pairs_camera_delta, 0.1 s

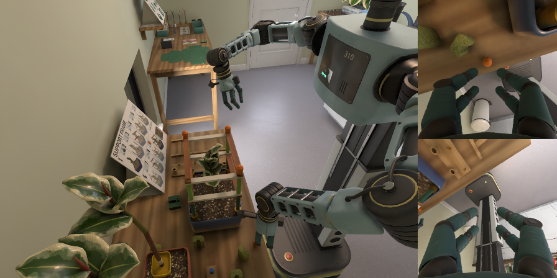R 121 -160 1012, 40 77 49, 39 -63 67, 31, tips 18 -23 131, 19 24 131, -19 24 131, -19 -23 131. L 184 328 759, 6 76 65, 23 -64 73, 30, tips 19 23 131, 19 -23 131, -19 -23 131, -19 23 131. Base. Camera 834, -6 -76 -65

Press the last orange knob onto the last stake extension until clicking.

R: position x=+0 y=+0 z=+0 index index_x=+0 index_y=+0 index_z=+0 middle middle_x=+0 middle_y=+0 middle_z=+0 ring ring_x=+0 ring_y=+0 ring_z=+0 | L: position x=+2 y=+28 z=+24 grip=-1 thumb thumb_x=+0 thumb_y=+0 thumb_z=-1 index index_x=+0 index_y=+0 index_z=+0 middle middle_x=+0 middle_y=+0 middle_z=+0 ring ring_x=+0 ring_y=+0 ring_z=+0 | base forward=+0 left=+0 turn_left=+0.0
